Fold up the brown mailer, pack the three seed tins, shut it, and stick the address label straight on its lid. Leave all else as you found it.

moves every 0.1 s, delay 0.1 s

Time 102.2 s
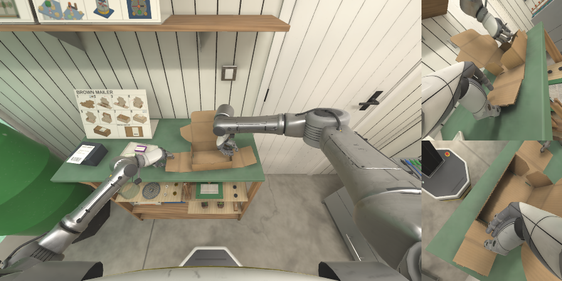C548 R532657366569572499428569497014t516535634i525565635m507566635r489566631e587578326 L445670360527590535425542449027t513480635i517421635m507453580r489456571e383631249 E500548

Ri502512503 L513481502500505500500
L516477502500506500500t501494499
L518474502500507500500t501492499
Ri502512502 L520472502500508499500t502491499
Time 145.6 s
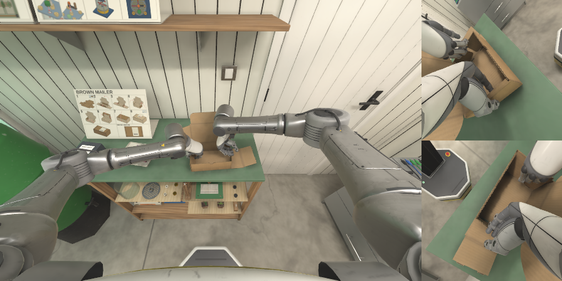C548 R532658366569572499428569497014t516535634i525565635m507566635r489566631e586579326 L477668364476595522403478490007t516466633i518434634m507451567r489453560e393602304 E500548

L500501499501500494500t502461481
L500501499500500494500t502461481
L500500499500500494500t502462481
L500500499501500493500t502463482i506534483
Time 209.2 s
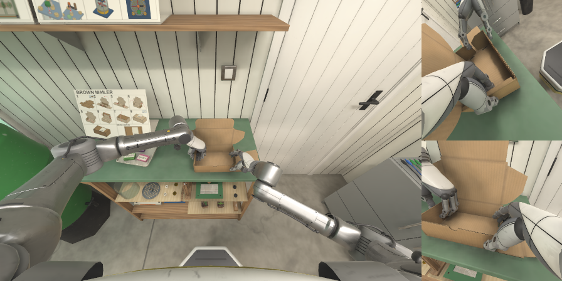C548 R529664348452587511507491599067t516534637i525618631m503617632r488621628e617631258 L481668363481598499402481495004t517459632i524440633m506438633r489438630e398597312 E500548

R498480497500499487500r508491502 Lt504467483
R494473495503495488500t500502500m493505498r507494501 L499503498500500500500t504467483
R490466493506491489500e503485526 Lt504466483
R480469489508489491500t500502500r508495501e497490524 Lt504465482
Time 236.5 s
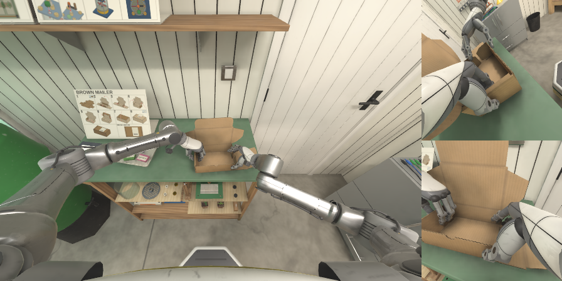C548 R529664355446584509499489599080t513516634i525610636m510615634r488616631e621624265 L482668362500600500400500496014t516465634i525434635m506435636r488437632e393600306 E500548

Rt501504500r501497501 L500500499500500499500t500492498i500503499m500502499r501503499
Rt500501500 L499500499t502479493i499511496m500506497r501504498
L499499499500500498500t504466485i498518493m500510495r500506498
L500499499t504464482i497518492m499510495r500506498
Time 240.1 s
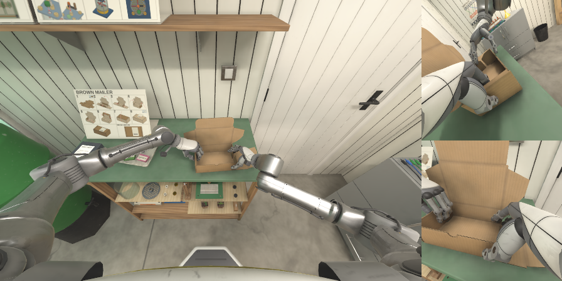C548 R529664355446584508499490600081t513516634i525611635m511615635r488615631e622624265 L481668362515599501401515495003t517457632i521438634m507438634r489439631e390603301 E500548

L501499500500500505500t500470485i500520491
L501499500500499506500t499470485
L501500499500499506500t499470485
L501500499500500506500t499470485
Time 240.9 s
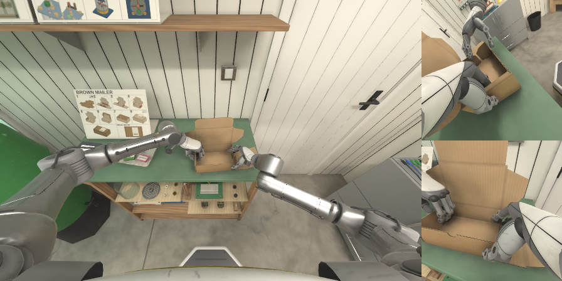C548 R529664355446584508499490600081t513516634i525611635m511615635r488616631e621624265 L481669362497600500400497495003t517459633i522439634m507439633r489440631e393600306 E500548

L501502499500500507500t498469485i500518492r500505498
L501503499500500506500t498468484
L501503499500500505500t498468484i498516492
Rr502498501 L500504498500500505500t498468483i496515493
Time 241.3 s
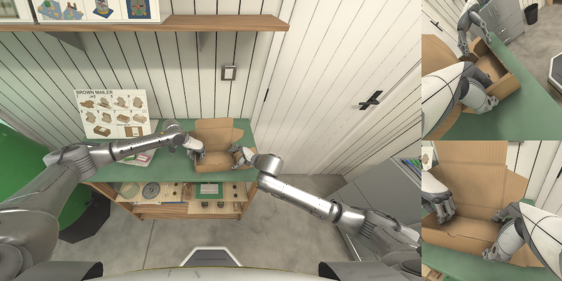C548 R529664355446584508499490600081t513516634i525611635m511615635r488616631e621624265 L481669362489599500401489495003t517459633i525440633m507440633r489441630e396599309 E500548

L500504499500500504500t498467483
L500504499500500503500t498467484i499516493
Lt498467484m499509496r500503499
Lt498467483
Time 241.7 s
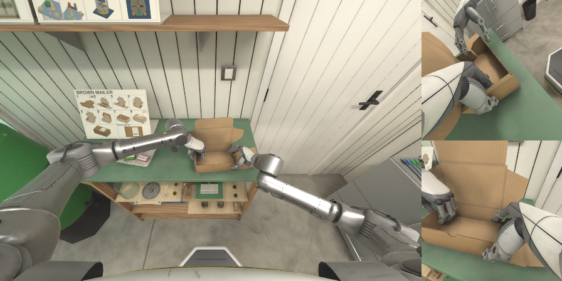C548 R529664355446584508499490600081t513516634i525611635m511615635r488616631e621624266 L482669362484599500401484495003t517460633i524440633m507440633r488441630e397599310 E500548

Lt498467484i498515494
Lt498467484
Lt496474488i499511496m499507497r500502499
Lt495479492i500508497m500505498r500501500
Lt494483493i500506498m500504498
L499505499t493486495i500504499m500503499
Lt494487495i500502499m499502499
Lt494488496r500500501
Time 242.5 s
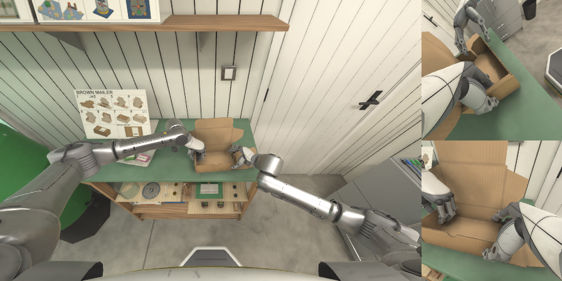C548 R529664355446584508499490600081t513516634i525611635m511615635r488616631e621624266 L482669362484599500401484495005t517461633i524440634m506440633r488441630e398599310 E500548

Lt495489497i500501500
L499505499t495490497m500502500r500501500
L499506499t495490497i500501500m500501500r500502499
L499507499t495491497
Lt495491497
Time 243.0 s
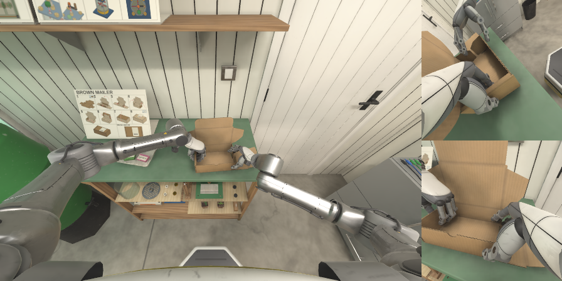C548 R529664355446584508499490600081t513516634i525611635m511615635r488616631e621624266 L482670362484599500401484495006t517461633i525439634m506440633r488441631e398599310 E500548

L499506499t495491497
L499506498t495491497r500501500
L499506498t495491497
Lt495491497
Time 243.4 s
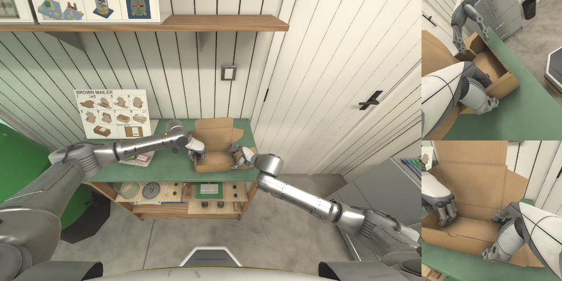C548 R529664355446584508499490600081t513516634i525611635m511615635r488616631e621624265 L482671362484599500401484495006t517461633i525439634m506440633r488441631e398600310 E500548

L499505499t495491497r500501500
Lt495491497
Lt495491497
L499504498t495491497
Lt495491497
Lt495491497
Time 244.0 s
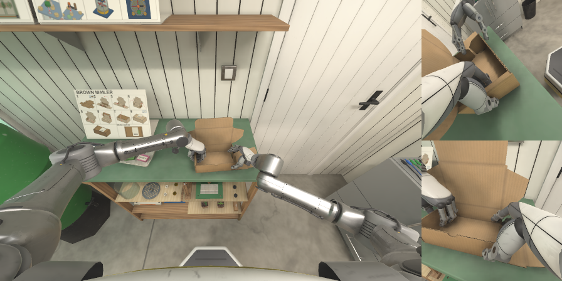C548 R529664355446584508499490600080t513516634i525611635m511615635r488616631e621624265 L482671362484599500401484495006t517461633i525439634m506440633r488441631e398600310 E500548

L499502499t496492498i500501500m501501500
L499501499t496493498m501500501
L499500498t496494498i500501500
L499499498t496495498i500501500
Rm497498500 L499499499t497494499
L499499499t497495499
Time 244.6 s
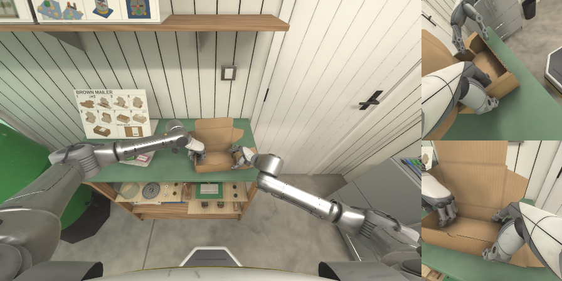C548 R529664355446584508499490600080t513516634i525611635m512614634r488615631e621624265 L481671362484599500401484495007t517461634i525438635m507439634r488440632e398600309 E500548

Lt497495499
Rm497499501 Lt497495498m499502499
Lt497495498
Rr502498500 Lt497495498
Lt497495499
Lt497495499m500502500
Lt497495499
Lt497495498
Lt497494498i500503499
Lt498496499i500502500
L499499499t498497499
Lt498497499i499501500m500501500
L499499499t498497499
Lt498497499
Lt498498499
Lt499498499
L499498499t499498500
Lt499498500
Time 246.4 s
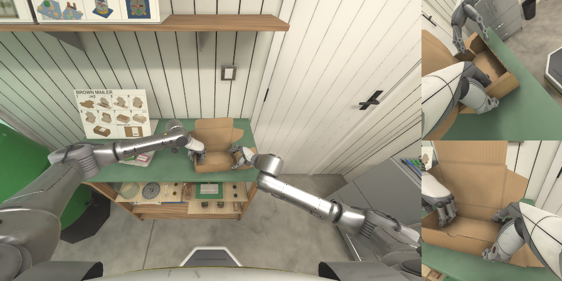C548 R529664355446584507499490600081t513516634i525611635m512615635r488615631e621624265 L481671362484599500401484495007t517462634i524438635m506438635r488440632e397599309 E500548

Lt499498500r500501500
Lt499498499
Lt499498499r500502499
Lt499498499
L500500499t499498500m500501500
Lt499499500i500500499r500501500
L501500499t499499500
Lt499498499
Lt499498500i500500501r500502499
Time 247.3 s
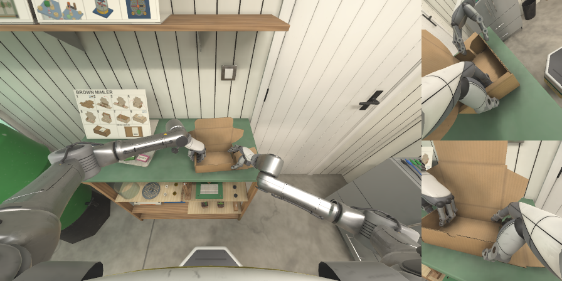C548 R529664355446584507499491600081t513516634i525611635m512615635r488616631e622624265 L482671362484599500401484495008t516463635i524438634m506439635r488440632e398600309 E500548

hold
Rm498499501 Lt500498499
Rt500501501 Lt500498499
Rr502497501 Lt500498499r501501500
Rr501497501 Lt500498500
Rt500500499m497498500 Lt500498500
hold
Rt500501498 Lt500498499
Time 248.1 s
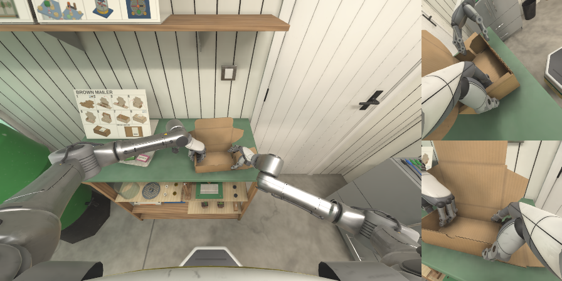C548 R529664355446584507499491600081t513516634i525611635m512615635r488615631e622624265 L482671362484599500401484495009t516463635i524438636m506439635r489441632e398600310 E500548

L500500499t501487496i499506498m500502499r500502499
Rt500501500r501498500 Lt502473489i498513495m500506497r500504498
Rt500501501 Lt504461480i497519490m500510494r500506498
Lt504461479i497519490m499511494
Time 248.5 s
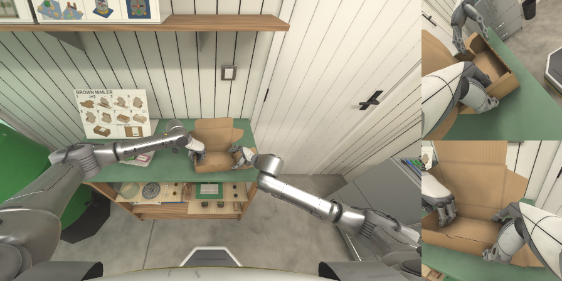C548 R529664355446584507499491600081t513516633i525611635m512615635r488615631e622624265 L482671362484599500401484495004t517460634i524440635m506440635r489441631e398600309 E500548

Lt504461479i498520491r500506498
Lt504461479
L500499500t504461479i501519491
Lt504461479i496518491
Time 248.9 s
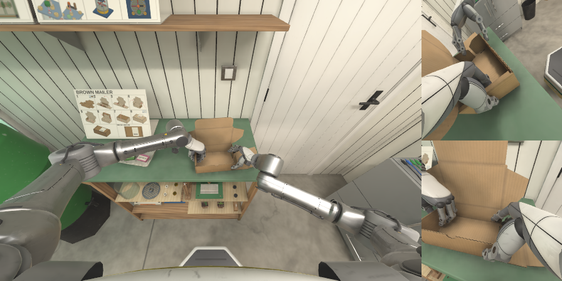C548 R529664355446584507499491600081t513516634i525611635m512615635r488615631e622624265 L482671362484599500401484495003t517460634i527441635m505441634r489442632e398600309 E500548

L499500499t504461479
Lt504461479
L500500499t504461479
L500501499499500501500t504461479r500506497
Lt504461479
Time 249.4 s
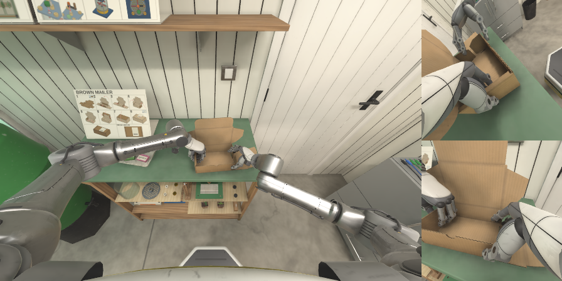C548 R529664355446584507499491600081t513516634i525611635m512615634r488615631e622624265 L482671362484599500401484495003t517460634i527441634m505441634r489442632e398600310 E500548

L500502499500500501500t504461479
L500503499500500502500t504461479r500505498
Lt504461479
L500504499500500502500t504461479
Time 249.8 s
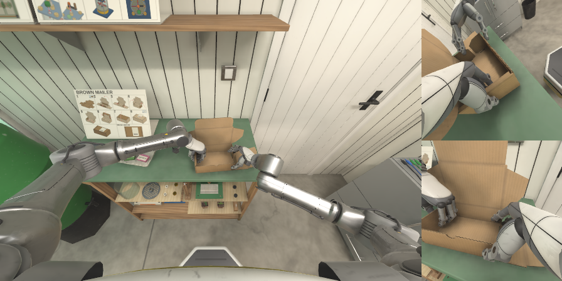C548 R529664355446584507499491600081t513516634i525611635m512615634r488615631e622624265 L482671362483598499402483495003t517460634i527441634m505441634r489442631e399600310 E500548

L500505499t504461479
L499505499500500502500t504461479
L499506499t504460479
Rt500499500 L499507499499500502500t504460479
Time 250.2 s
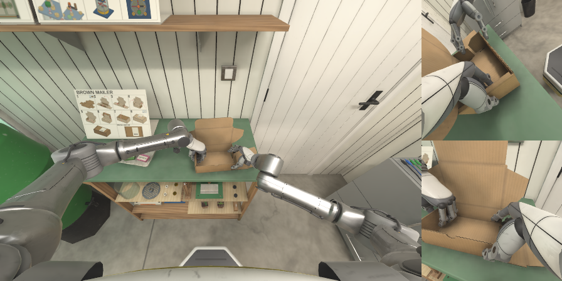C548 R529664355446584507499491600081t513516634i525611635m512615634r488615631e621624266 L482671362481598500402481495003t517461634i527441634m505441633r489442631e399599311 E500548

L499507499t504460479
Lt504460479
Rt500501500 L499508499500500502500t505460479i495518491m500509496
Lt505460479
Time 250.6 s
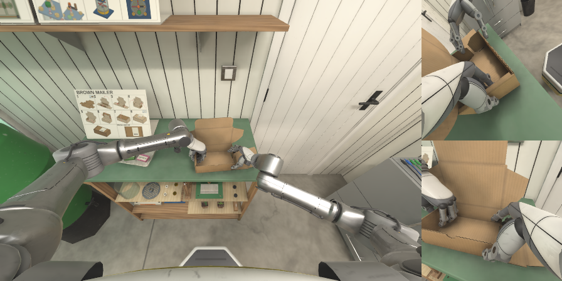C548 R529664355446584507499491600081t513515634i525611635m512615634r488615631e621624266 L482671363479598499402479495003t517461634i527441634m505441633r489442631e400599312 E500548

Lt505460479i494517492
Lt505459479
R499500500500500500500 L499500500500500500500t505459479r500504498
Lt505459479
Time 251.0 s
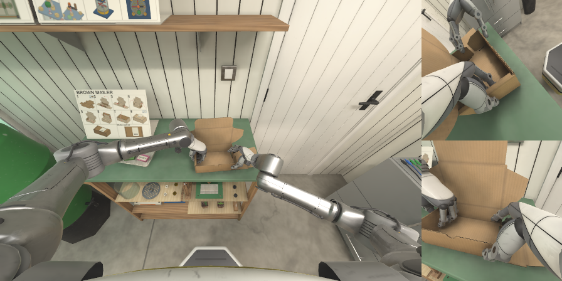C548 R529664356446584507499490600081t513516634i525611635m512615634r488615631e621624266 L482671363478598500403478494003t517462634i530443633m505442633r489443631e400599312 E500548

Lt505459479r500505498
Rr501500500 Lt505459479
Lt505460479
L500502498t505460479
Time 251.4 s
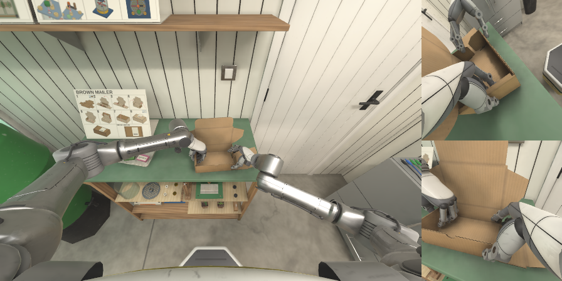C548 R529664355446584508499490599081t513516634i525611635m511615635r488615631e621624265 L482671362479598500403479493003t517462634i530443633m505442633r489443631e400599311 E500548

R500501499498500500500 L499506497499502501500t505459479m500509496
R500502498t500502500 L499509497498503502500t505459479
Rr502499500 L499510497t505459479
Rt500500501r502498501 Lt505459479i492515493
